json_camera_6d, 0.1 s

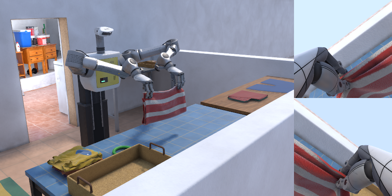R 15 -12 1786, 17 98 13, 69 -2 -73, 2, tips 16 37 136, 25 55 136, 10 56 136, -11 53 132. L 216 -75 1979, 18 98 13, -69 3 72, 0, tips 17 -39 135, 26 -55 136, 9 -56 137, -11 -52 131. Base. Camera 810, -3 -96 -28
{"right": {"position": [0.015, -0.012, 1.786], "rotation": [0.707, -0.215, 0.674, 0.686, -0.024, -0.727], "gripper": 0.002, "thumb": [0.016, 0.037, 0.136], "index": [0.025, 0.055, 0.136], "middle": [0.010, 0.056, 0.136], "ring": [-0.011, 0.053, 0.132]}, "left": {"position": [0.216, -0.075, 1.979], "rotation": [-0.704, 0.214, -0.677, -0.688, 0.031, 0.725], "gripper": 0.000, "thumb": [0.017, -0.039, 0.135], "index": [0.026, -0.055, 0.136], "middle": [0.009, -0.056, 0.137], "ring": [-0.011, -0.052, 0.131]}, "base": [0.000, 0.000, 0.000]}

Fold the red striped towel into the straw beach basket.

{"right": {"position": [0.015, -0.012, 1.786], "rotation": [0.707, -0.215, 0.674, 0.686, -0.025, -0.727], "gripper": 0.000, "thumb": [0.022, 0.082, 0.115], "index": [0.019, 0.031, 0.124], "middle": [0.006, 0.042, 0.129], "ring": [-0.011, 0.052, 0.132]}, "left": {"position": [0.216, -0.074, 1.980], "rotation": [-0.704, 0.215, -0.677, -0.688, 0.032, 0.725], "gripper": 0.000, "thumb": [0.022, -0.079, 0.114], "index": [0.020, -0.034, 0.124], "middle": [0.005, -0.041, 0.129], "ring": [-0.011, -0.052, 0.131]}, "base": [0.000, 0.000, 0.000]}
